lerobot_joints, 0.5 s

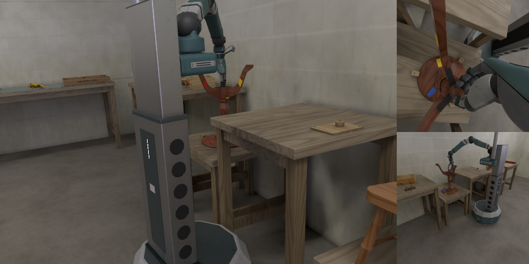R joints -41 60 67 53 168, 555 422 953, 36 47 -81, -49 -64 -59, 20, tips 13 32 124, 24 66 125, 6 69 124. Torso joints 754. Base. Camera -637 -1131 1154, 52 81 -26, 83 -55 -6
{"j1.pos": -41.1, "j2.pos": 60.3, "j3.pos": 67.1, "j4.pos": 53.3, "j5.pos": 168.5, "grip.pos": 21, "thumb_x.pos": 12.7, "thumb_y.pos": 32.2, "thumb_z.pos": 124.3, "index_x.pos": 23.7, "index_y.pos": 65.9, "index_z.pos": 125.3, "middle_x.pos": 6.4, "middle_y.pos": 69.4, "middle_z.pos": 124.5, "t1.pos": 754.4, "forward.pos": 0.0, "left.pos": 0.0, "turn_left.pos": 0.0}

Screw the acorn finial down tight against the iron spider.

{"j1.pos": -40.6, "j2.pos": 59.5, "j3.pos": 68.3, "j4.pos": 52.4, "j5.pos": 159.1, "grip.pos": 26, "thumb_x.pos": 12.7, "thumb_y.pos": 29.0, "thumb_z.pos": 124.3, "index_x.pos": 24.0, "index_y.pos": 69.2, "index_z.pos": 125.3, "middle_x.pos": 6.5, "middle_y.pos": 72.8, "middle_z.pos": 124.5, "t1.pos": 754.3, "forward.pos": 0.0, "left.pos": 0.0, "turn_left.pos": 0.0}
